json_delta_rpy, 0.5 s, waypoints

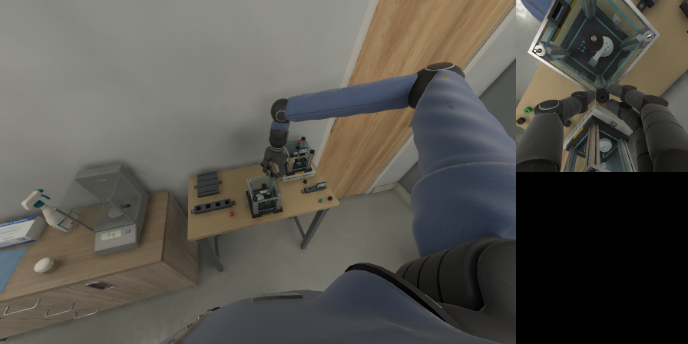R 702 -249 167, 5 3 -100, 83 55 6, 18, tips 0 -22 177, 15 19 178, -15 18 178. Base. Head -14 48. Camera 134 -27 858, 65 -16 -75, -25 -97 0

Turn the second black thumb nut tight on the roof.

{"arm": {"position": {"x": 1.4, "y": -2.4, "z": 0.0}, "rotation": {"roll": -0.1, "pitch": 0.0, "yaw": 53.4}, "grip": 0.19, "thumb": {"thumb_x": 0.0, "thumb_y": -5.4, "thumb_z": -1.0}, "index": {"index_x": 0.0, "index_y": 4.2, "index_z": 0.0}, "middle": {"middle_x": 0.0, "middle_y": 7.0, "middle_z": 0.0}}, "base": {"forward": 0.0, "left": 0.1, "turn_left": 0.0}, "head": {"pan": 0.1, "tilt": 0.0}}
